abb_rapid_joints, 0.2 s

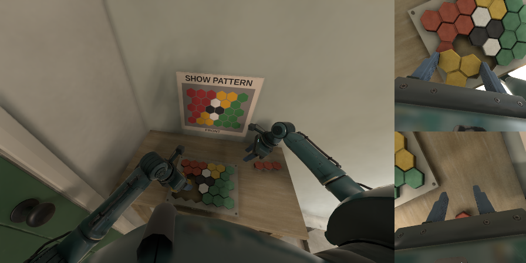R joints 15 43 -14 89 63 -78 -47, 476 -333 54, 23 34 -91, 82 -57 0, 50. L joints 24 14 -50 107 29 -85 -3, 401 -14 72, 22 -35 -91, -85 -52 -1, 81. Torso joints 474. Base. Head -11 44. Camera 110 -16 606, 71 -14 -69, -20 -98 0
T_ROB_R: MoveAbsJ [15.4,43.3,-14.1,88.9,62.6,-78.2,-47.0], vmax, fine, tool0;
T_ROB_R: g_MoveTo 49.9;
T_ROB_L: MoveAbsJ [23.8,14.4,-49.6,106.7,29.4,-85.4,-2.8], vmax, fine, tool0;
T_ROB_L: g_MoveTo 80.6;
Set_torso [473.9];
Set_base [0.0,0.0,0.0];
Set_head [-11.3,43.6];

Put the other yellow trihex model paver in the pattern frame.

T_ROB_R: MoveAbsJ [15.4,43.3,-14.1,89.0,62.6,-78.2,-47.0], vmax, fine, tool0;
T_ROB_L: MoveAbsJ [24.8,14.1,-52.2,106.6,33.6,-84.8,-9.7], vmax, fine, tool0;
T_ROB_L: g_MoveTo 70.7;
